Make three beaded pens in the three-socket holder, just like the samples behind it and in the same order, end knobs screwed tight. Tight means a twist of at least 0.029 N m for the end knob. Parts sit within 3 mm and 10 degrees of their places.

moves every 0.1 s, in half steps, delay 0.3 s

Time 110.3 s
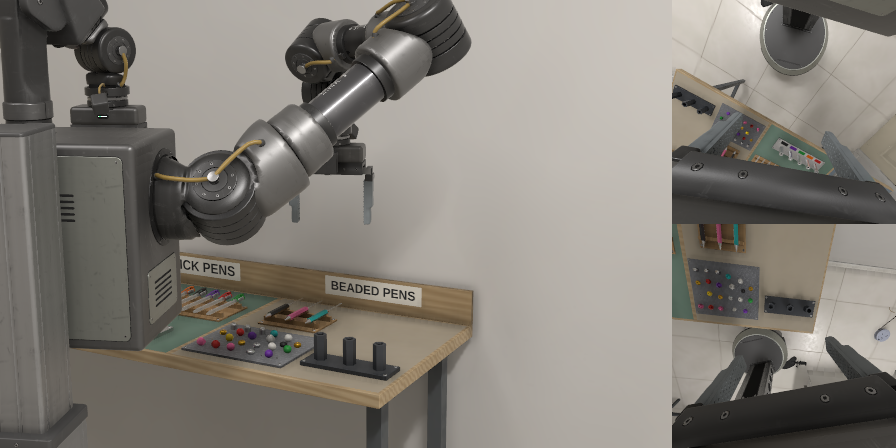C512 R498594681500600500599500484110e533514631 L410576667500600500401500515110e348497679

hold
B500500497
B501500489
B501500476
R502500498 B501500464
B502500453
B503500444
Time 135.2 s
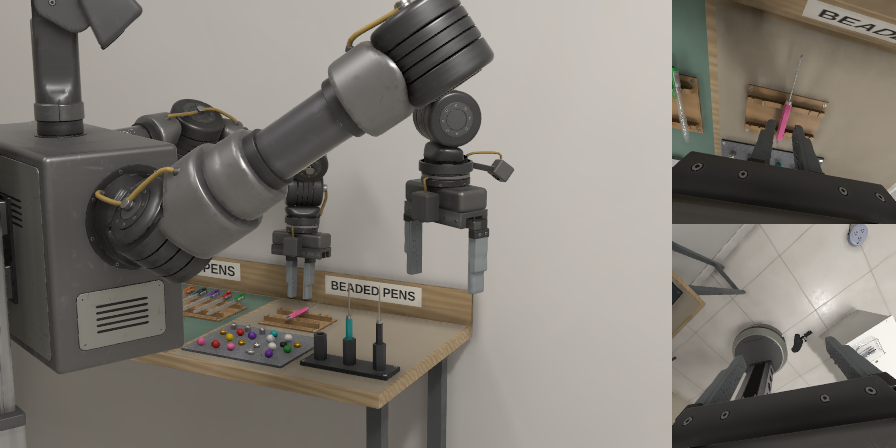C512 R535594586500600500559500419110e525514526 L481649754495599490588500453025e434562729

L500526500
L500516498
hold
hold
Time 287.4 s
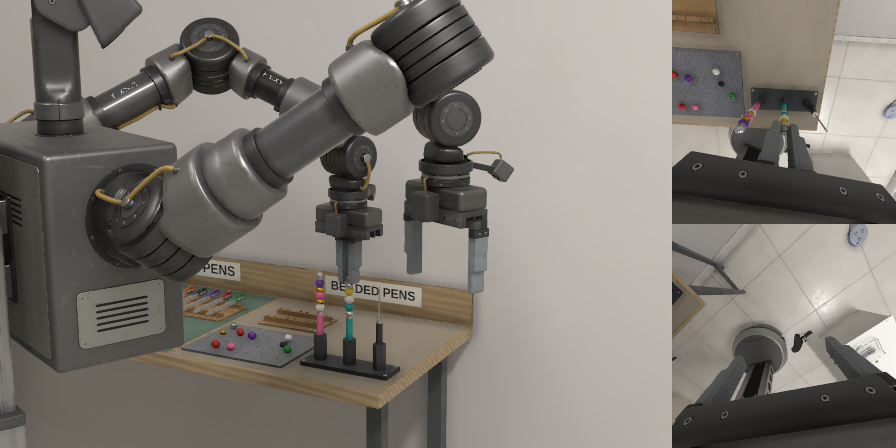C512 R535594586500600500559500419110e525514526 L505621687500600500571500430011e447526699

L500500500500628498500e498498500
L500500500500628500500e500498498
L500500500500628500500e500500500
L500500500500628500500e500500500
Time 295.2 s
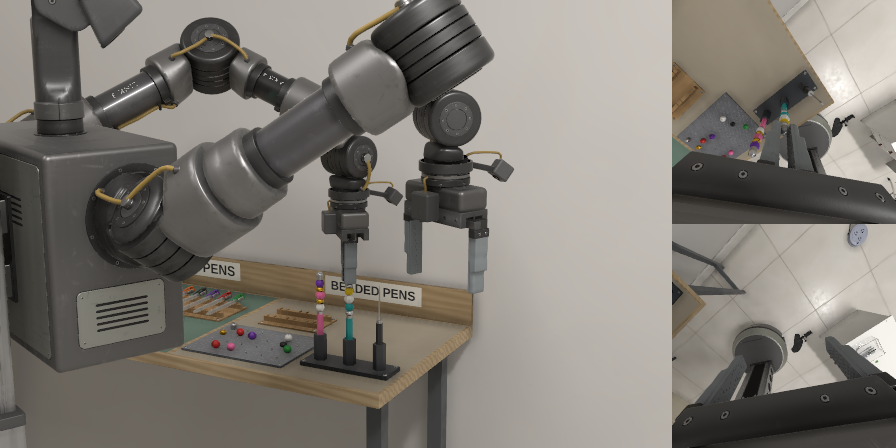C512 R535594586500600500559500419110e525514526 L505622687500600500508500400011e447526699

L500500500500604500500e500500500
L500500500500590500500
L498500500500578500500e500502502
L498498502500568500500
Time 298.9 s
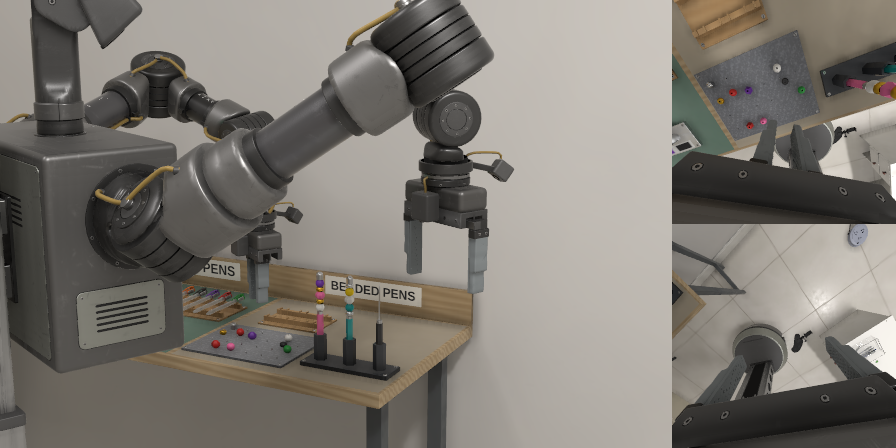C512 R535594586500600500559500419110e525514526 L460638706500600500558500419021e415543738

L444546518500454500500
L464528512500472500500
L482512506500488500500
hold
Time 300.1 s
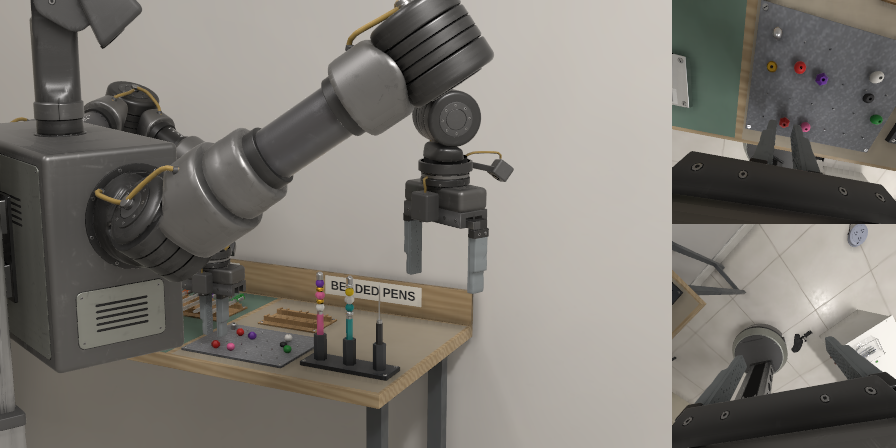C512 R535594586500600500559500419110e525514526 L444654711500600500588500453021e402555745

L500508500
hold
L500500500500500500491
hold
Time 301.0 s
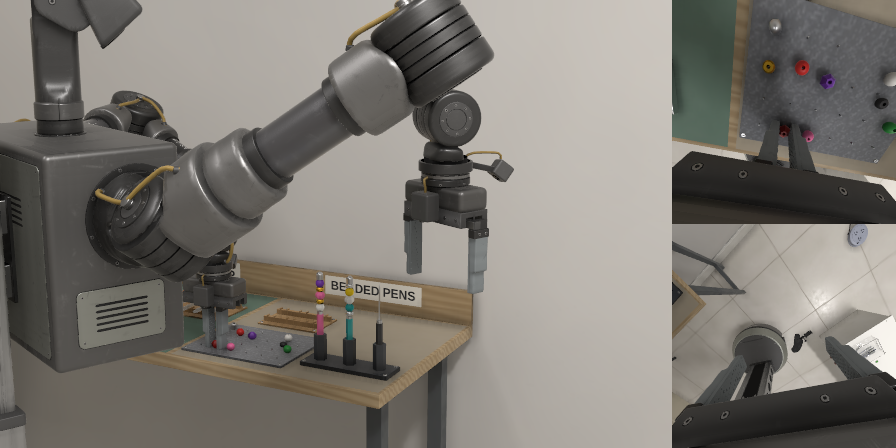C512 R535594586500600500559500419110e525514526 L444659711500600500588500453014e403559745

hold
L500476498
L504452498
L522428490
L542418482e530436478
L562412473
L572416469
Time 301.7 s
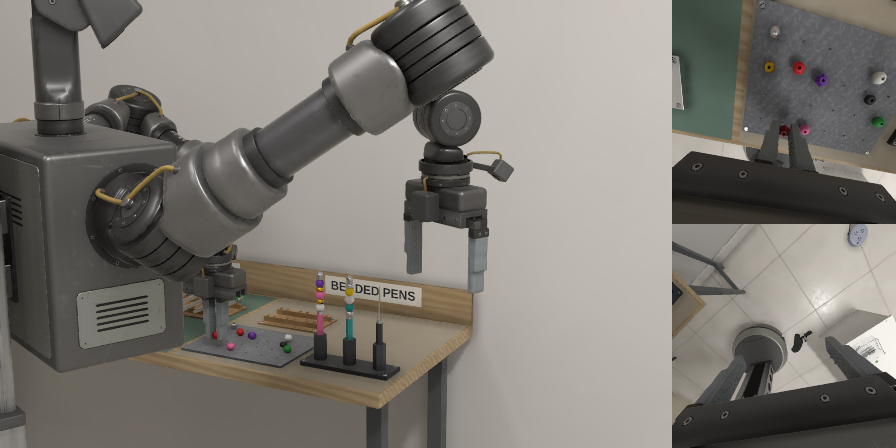C512 R535594586500600500559500419110e525514526 L444653711500600500588500453014e403556745

L576420467
L576420467
L580424465e560442445
L586430463e561432433
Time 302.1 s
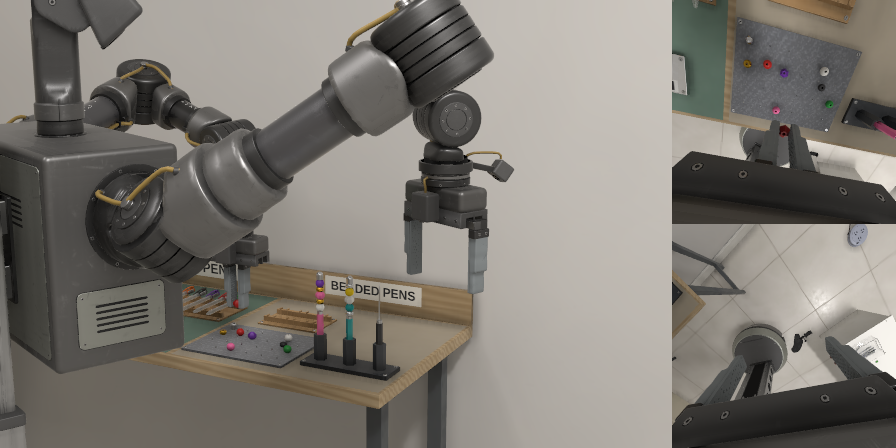C512 R535594586500600500559500419110e525514526 L459634705500600500588500453014e413541738

L592440461e565442427
L596450459e567462427
L600462457
L602472457
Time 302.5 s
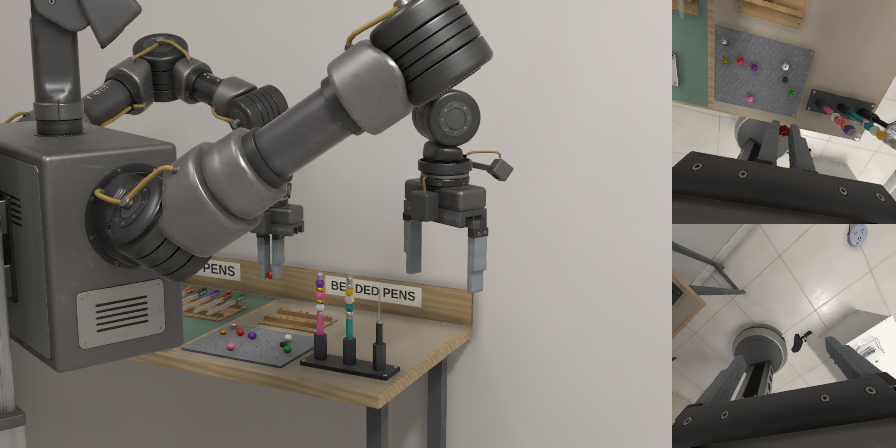C512 R535594586500600500559500419110e525514526 L475620698500600500588500453014e425529726

L604482455
L604492453
L602500455
L598506457
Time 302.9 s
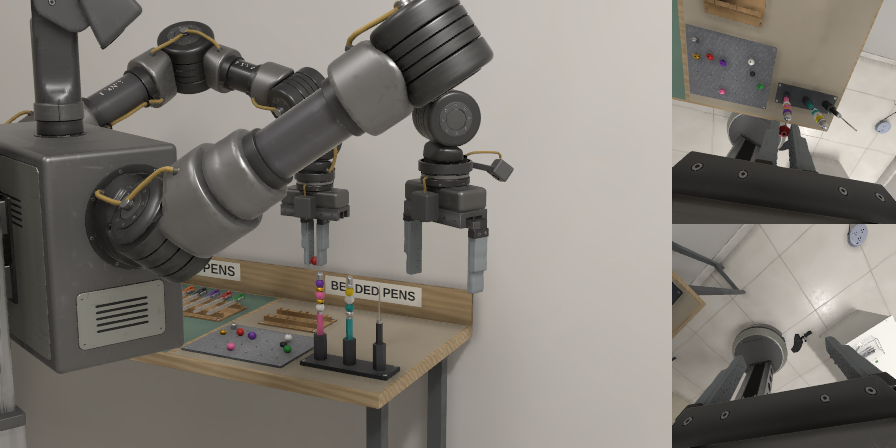C512 R535594586500600500559500419110e525514526 L493614691500600499588500453014e436527715

L578508467
L554506476
L528504490
L510502498
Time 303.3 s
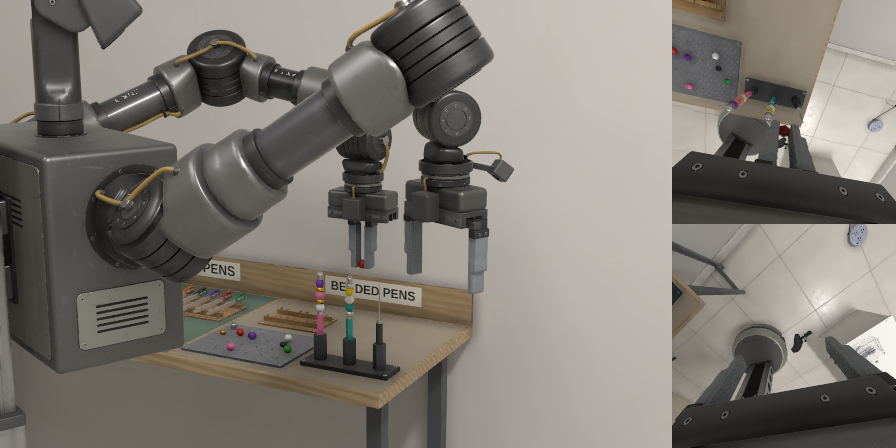C512 R535594586500600500559500419110e525514526 L514614681499600499588500453014e454532692

hold
hold
hold
L498510500
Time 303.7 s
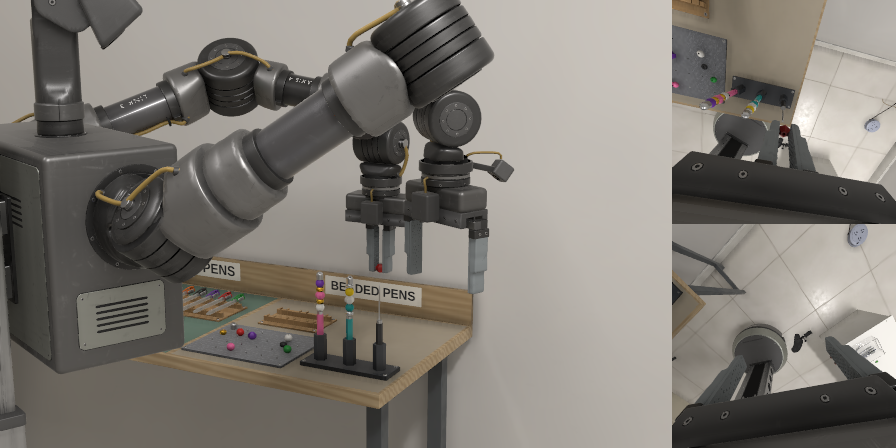C512 R535594586500600500559500419110e525514526 L518615680500600500588500453014e456534687

L496520500
L496526502
L498524502
L500522500
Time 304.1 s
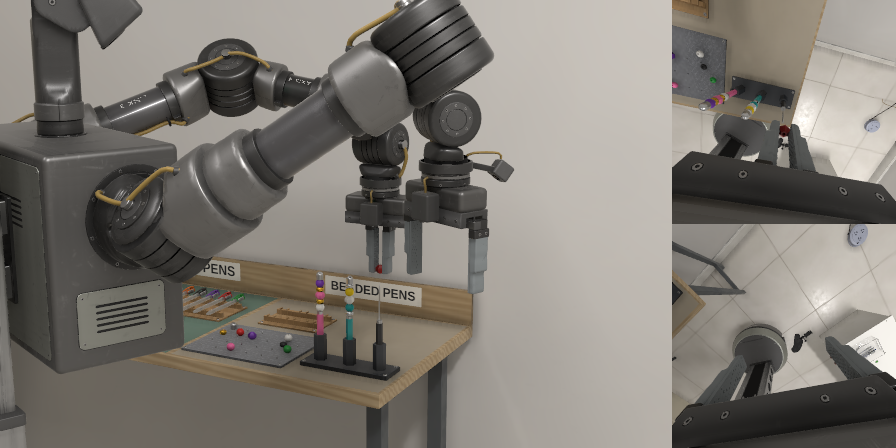C512 R535594586500600500559500419110e525514526 L518616680500600500588500453014e456534688

L500520498
L500528500
L500538500
L498548502
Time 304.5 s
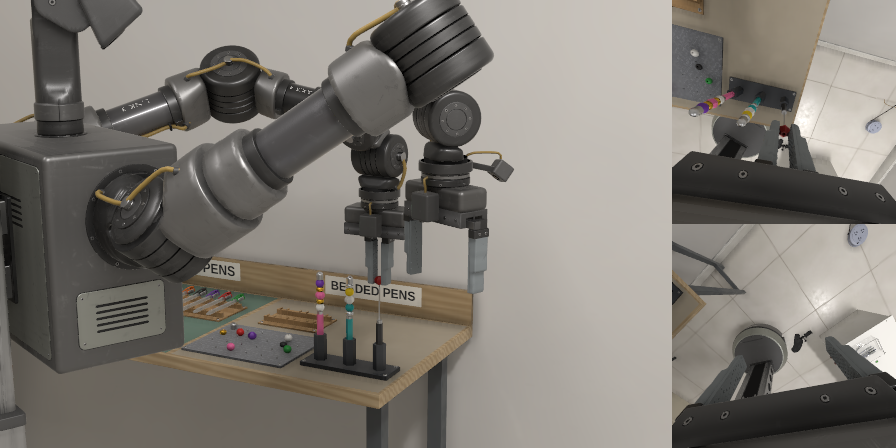C512 R535594586500600500559500419110e525514526 L518621680500600500588500453014e457537689

L500552500
L500548500
L500540500
L500524500
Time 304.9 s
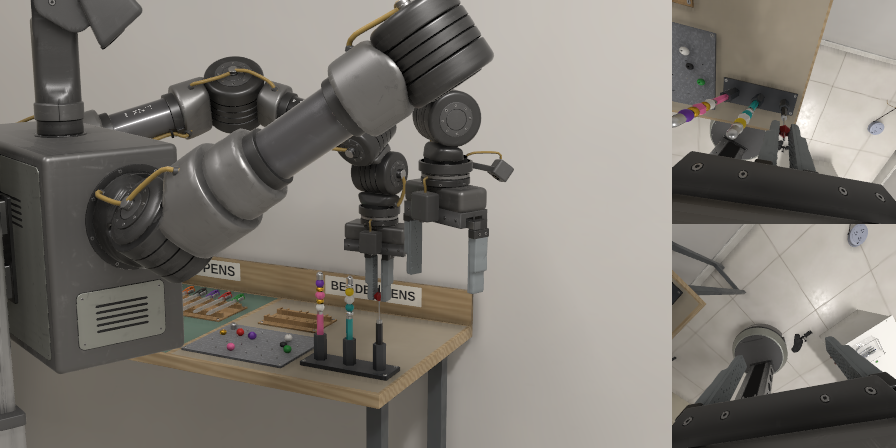C512 R535594586500600500559500419110e525514526 L518629680500600500588500453014e458541691

L500510500
hold
hold
hold
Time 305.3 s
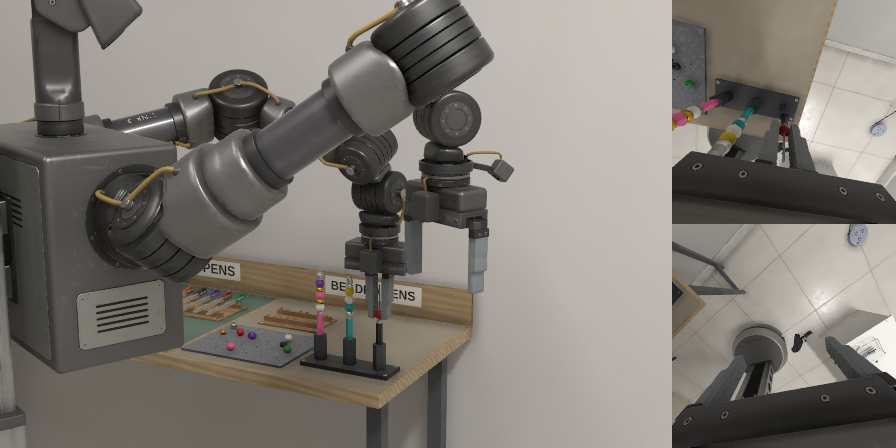C512 R535594586500600500559500419110e525514526 L518636680500600500588500453014e459547691

L500498500502500500509
hold
L498500500500500500500
hold
L500488502
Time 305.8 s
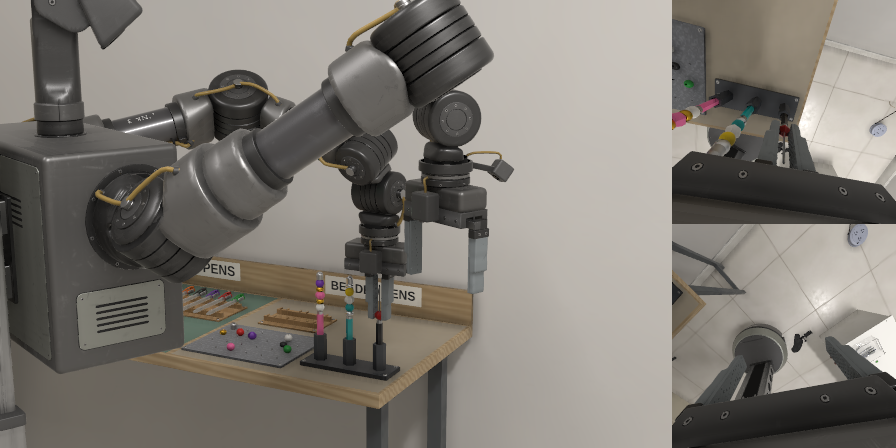C512 R535594586500600500559500419110e525514526 L518636680500600500588500453014e459547691

L500464500
L500434500e492452490
L498410500e486434486
L490408516e480436498
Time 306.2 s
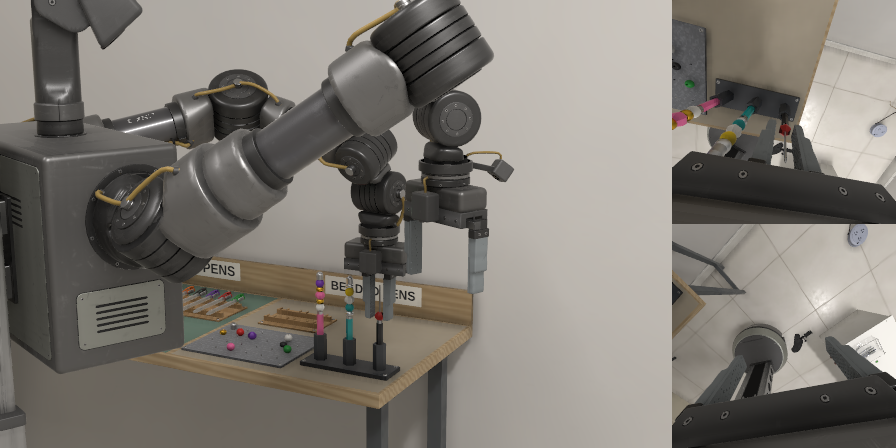C512 R535594586500600500559500419110e525514526 L518635680500600500588500453023e459546691

L474428540
L461472564
L453524576
L443560575
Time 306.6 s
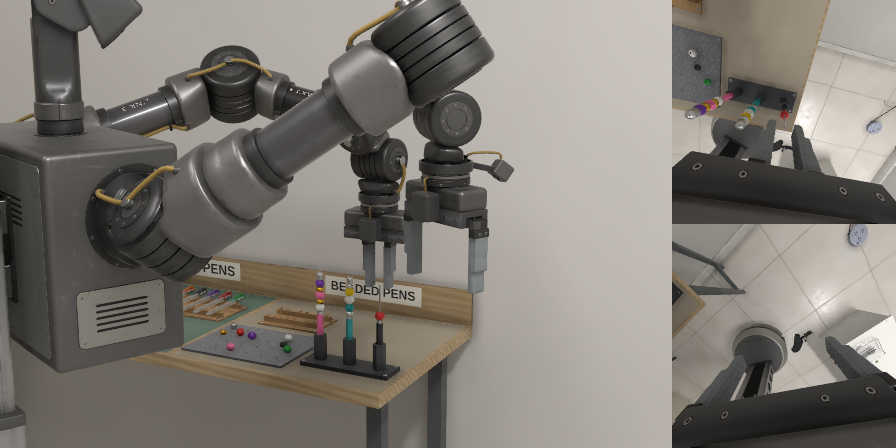C512 R535594586500600500559500419110e525514526 L517620681500600500588500453023e456535690

L439572569
L433570563
L429572561
L427572559
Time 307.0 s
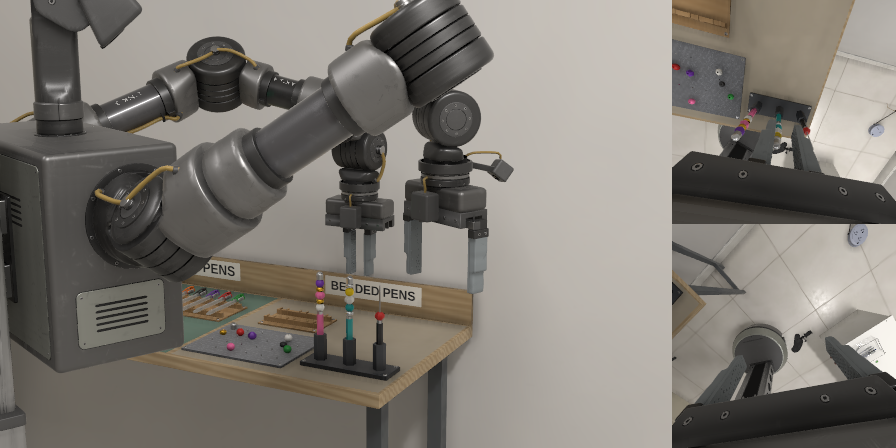C512 R535594586500600500559500419110e525514526 L508621694500600500588500453023e449534704

L427570559e451530562
L426570557
L428564553
L436558545
